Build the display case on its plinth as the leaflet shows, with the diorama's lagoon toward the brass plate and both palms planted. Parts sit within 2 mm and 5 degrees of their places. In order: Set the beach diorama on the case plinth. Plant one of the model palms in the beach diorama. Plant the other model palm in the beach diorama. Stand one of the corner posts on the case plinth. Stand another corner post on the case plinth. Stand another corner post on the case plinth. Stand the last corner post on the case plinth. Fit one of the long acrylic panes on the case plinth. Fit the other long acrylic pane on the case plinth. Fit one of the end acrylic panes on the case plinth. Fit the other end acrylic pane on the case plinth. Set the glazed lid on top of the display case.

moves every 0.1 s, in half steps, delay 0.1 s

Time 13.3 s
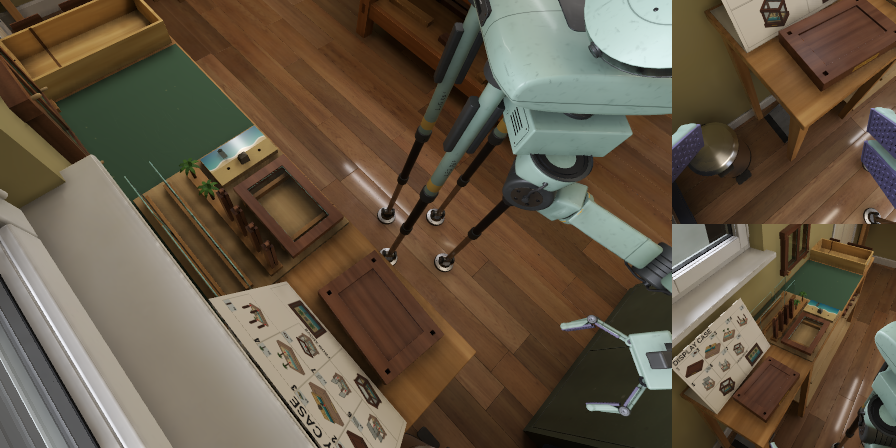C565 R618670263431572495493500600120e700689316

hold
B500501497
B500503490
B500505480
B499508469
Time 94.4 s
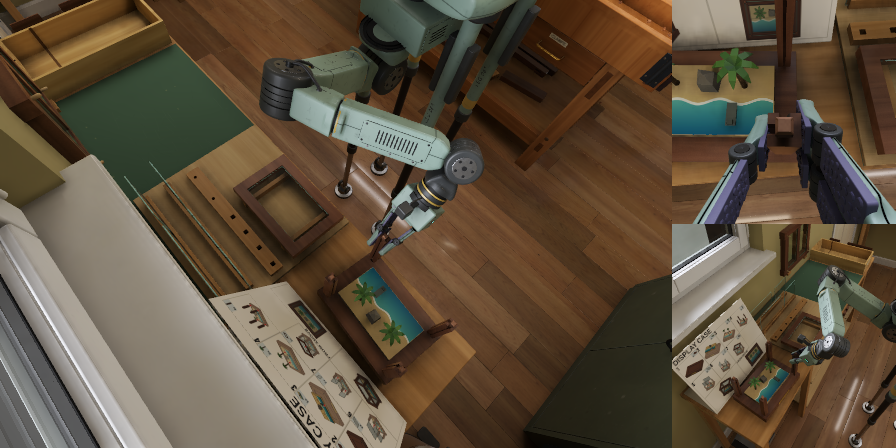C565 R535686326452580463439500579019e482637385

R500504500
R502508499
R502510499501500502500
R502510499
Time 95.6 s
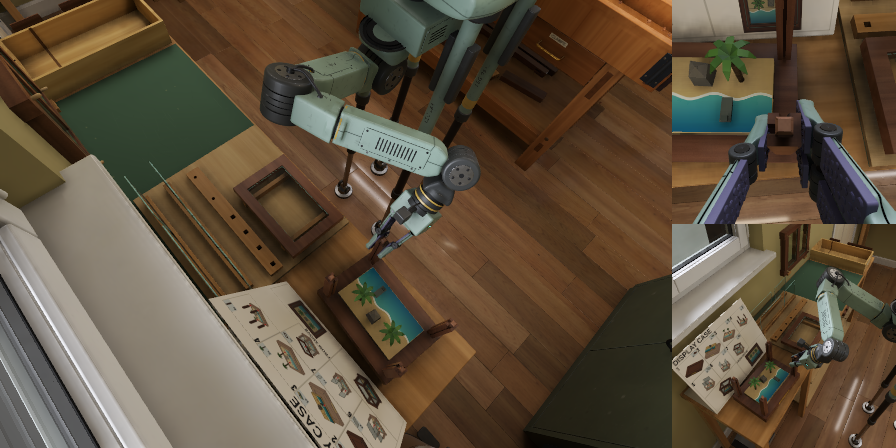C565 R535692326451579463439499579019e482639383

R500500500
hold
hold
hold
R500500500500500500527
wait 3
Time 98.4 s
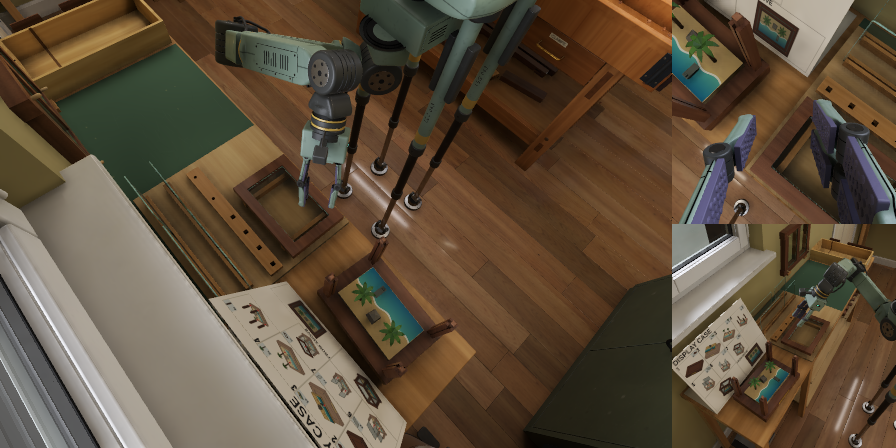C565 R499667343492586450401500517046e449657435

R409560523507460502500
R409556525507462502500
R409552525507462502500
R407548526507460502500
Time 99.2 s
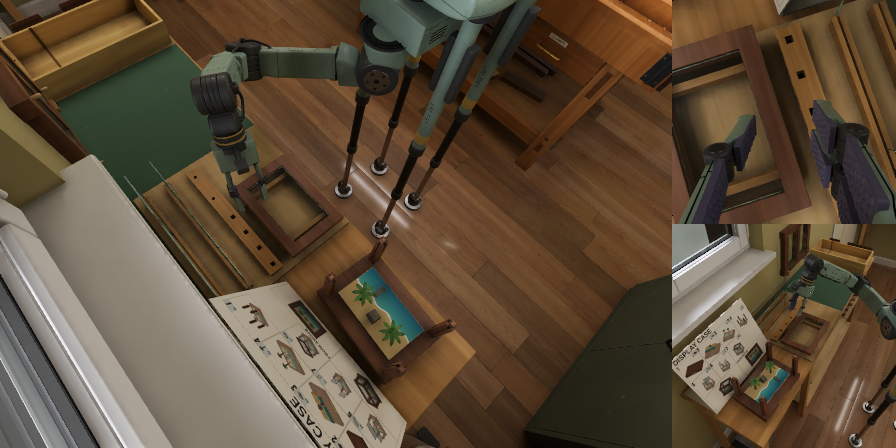C565 R461690354518590461409501460046e447683454

R417530523504468505500
R436520517504474505500
R459514511503482503500e499480498
R482506504e501472508
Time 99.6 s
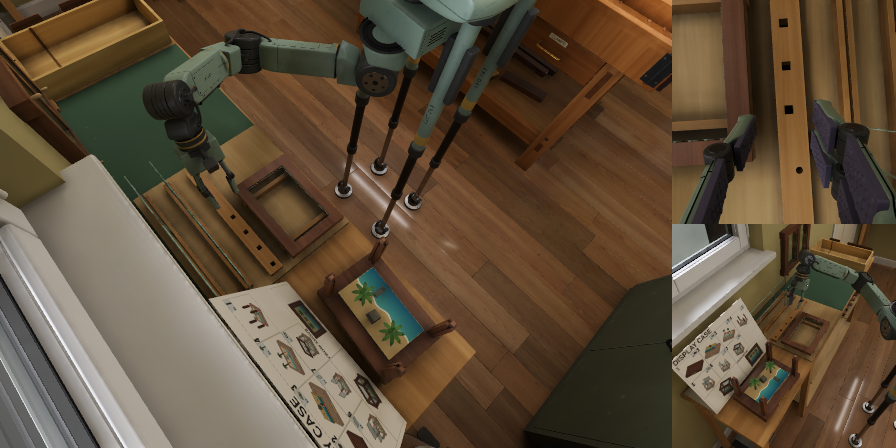C565 R442697359525592470422501438046e447680456

R492502502501498502500e501478508
Re499490504
hold
hold
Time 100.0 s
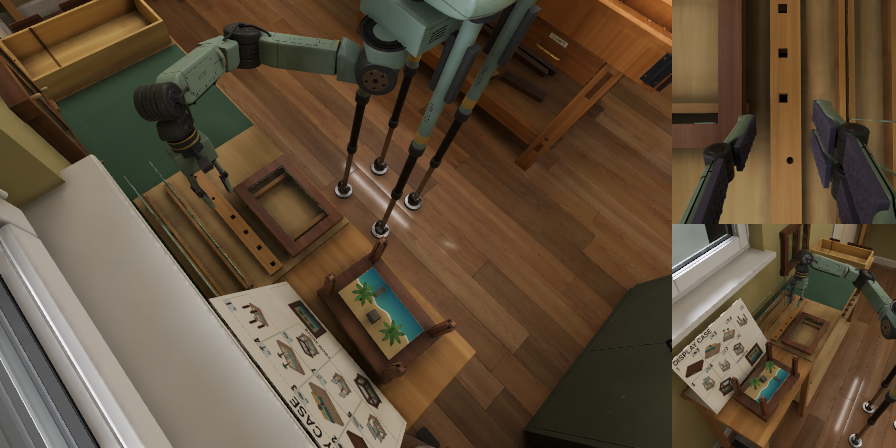C565 R438698360525593472425500433046e447675457

hold
R508526491
R511552484500498500500
R513566483e500544494
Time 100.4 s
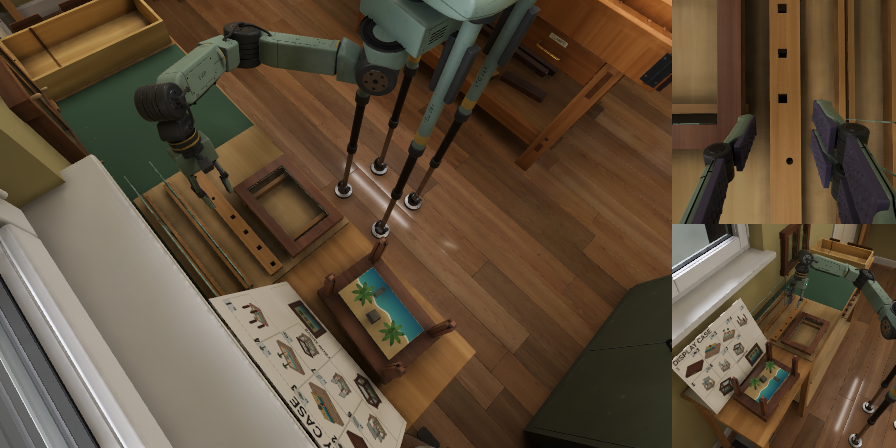C565 R439700360525593472425500434046e447676457

R511566488
R506556494
R504542501
R514524512
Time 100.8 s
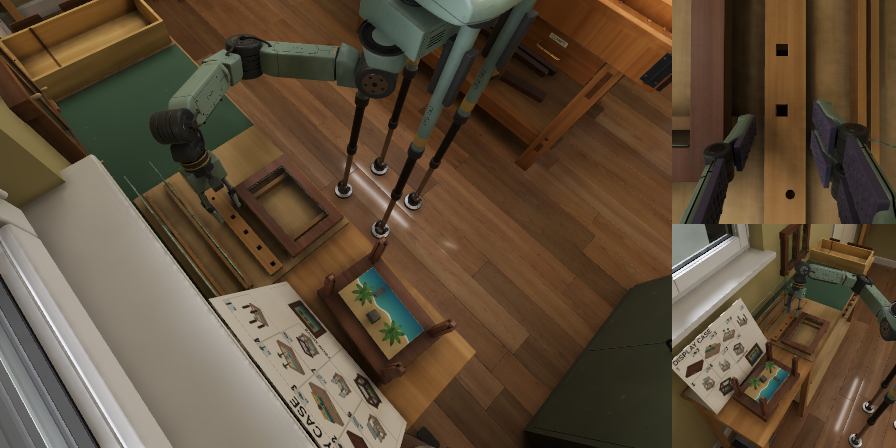C565 R441712357526593472426500433046e447684457

R527508525
R536502534
R539502536
R533502529
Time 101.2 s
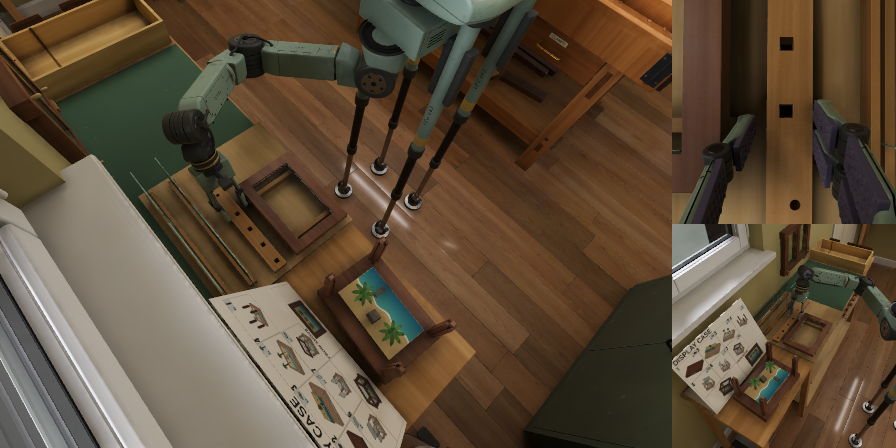C565 R445716361525593471426499433047e448687462

R521496518
R509472508
R503442501
R500416500497500497500
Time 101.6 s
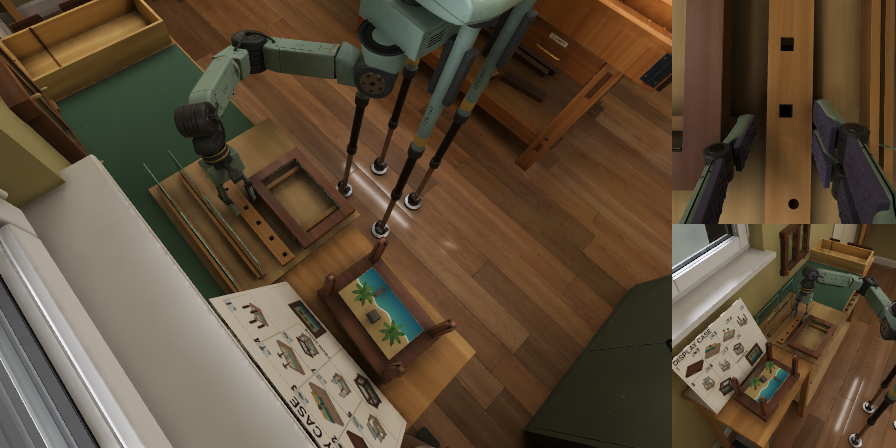C565 R449714364525593472426500433046e449687466

R499406496492500494500
R495402485491498490500
R491402467490500489500
R486412446490500489500
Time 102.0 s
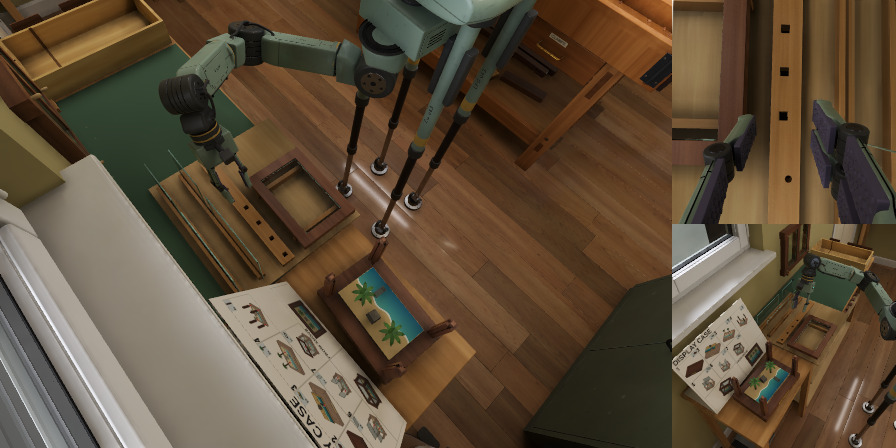C565 R449698364527591469426499433046e448678463

R482430432489500491500
R480464426489500491500
R480496431488500489500
R483520447489500491500
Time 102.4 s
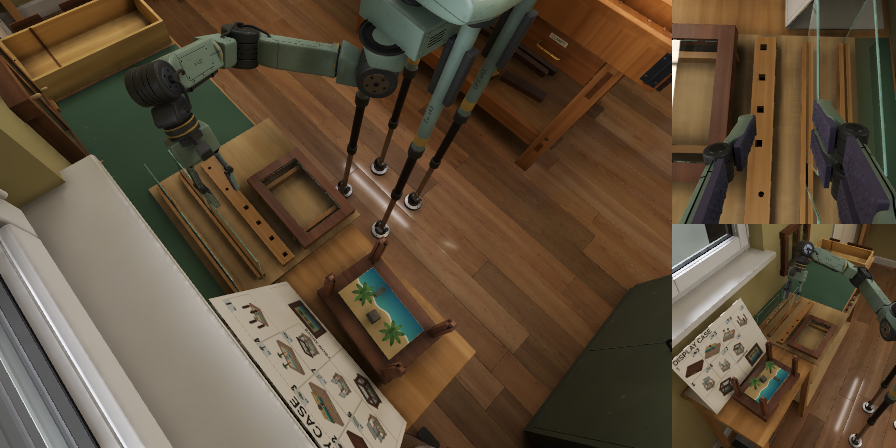C565 R445681350535585461426500433046e446671450

R489528466492502494500
R496520482
R498508494
R500500500498500501500
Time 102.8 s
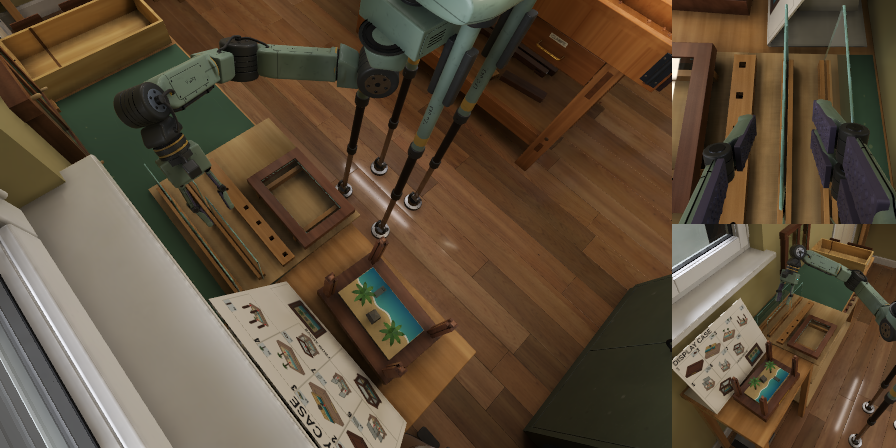C565 R443684342539581457426500433046e446675445

hold
R500500500
hold
R501504497500500500478
R509518489500502500500
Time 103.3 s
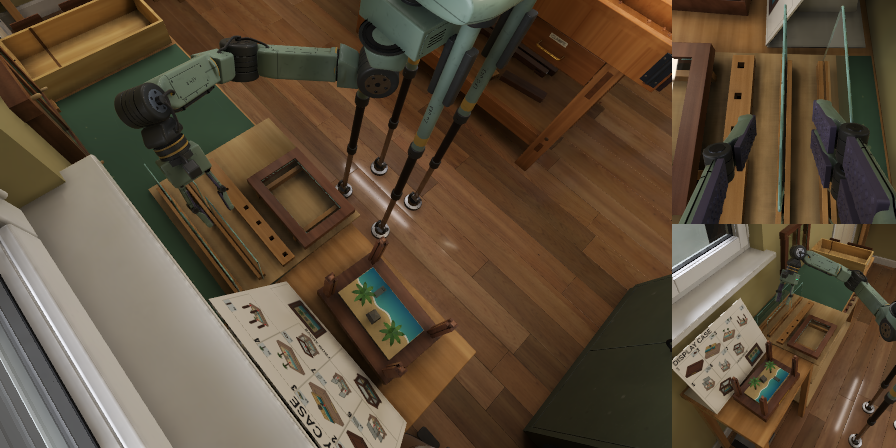C565 R443685342539581456426500433046e446676445

R517532480
R522542472502502499500
R522542472500502500500
R522536476500502500500
